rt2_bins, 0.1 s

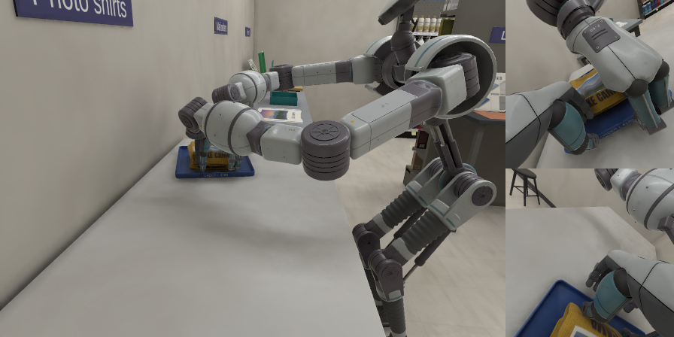R 704 -21 58, 2 -9 -100, -12 99 -9, 35, tips 21 31 153, 30 86 154, 6 86 154. L 819 -12 59, 1 -9 -100, -12 99 -9, 35, tips 21 -30 153, 29 -86 154, 6 -86 154. Base. Camera 715 1185 494, -6 -93 -36, -100 6 3

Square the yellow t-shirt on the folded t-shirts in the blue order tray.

0 128 128 128 128 128 128 180 128 128 128 128 128 128 128 128 128 128 128 128 128 128 128 180 128 128 128 128 128 128 128 128 128 128 128 128
